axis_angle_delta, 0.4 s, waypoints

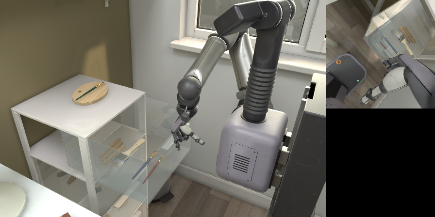R 227 13 222, -56 -1 -83, 83 -1 -56, 60, tips 13 -11 103, 13 88 104, 5 36 62, -8 33 56. Camera -49 700 802, 41 -75 -51, -87 -49 1

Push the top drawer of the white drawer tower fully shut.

position: 3.2 0.1 -2.7; rotation: 0.26 -0.96 0.05 2.3; gripper: 6.0; thumb: 0.0 0.0 0.1; index: 0.0 0.0 0.0; middle: 0.0 0.0 0.0; ring: 0.0 0.0 -0.1
